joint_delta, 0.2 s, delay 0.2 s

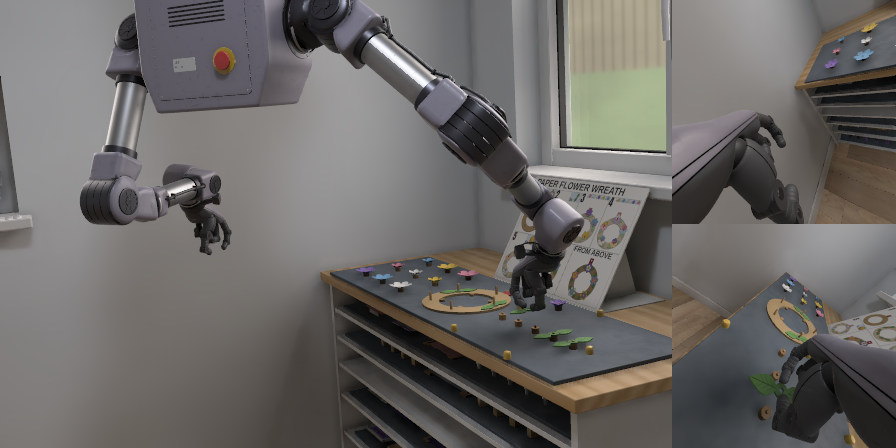R joints -25 50 86 92 -41 -70, 285 -496 54, 0 0 -100, 76 66 0, 7, tips 14 30 108, 22 58 110, 5 45 63, -12 42 56, -28 39 52. L joints -31 1 126 -6 -58 11, 305 290 154, 0 0 -100, -99 -15 0, 33, tips 15 -14 111, 24 -79 112, 5 -44 74, -11 -40 66, -27 -38 59. Torso joints 654. Base. Camera -1310 -871 519, 88 45 -16, 44 -90 -7

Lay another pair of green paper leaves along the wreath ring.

R608389538334332494493t501506498i500494497m500500500r500500500l500501499 L500500500500500500501t500500500i500500500m500500500r500500500l500500499 B500500500
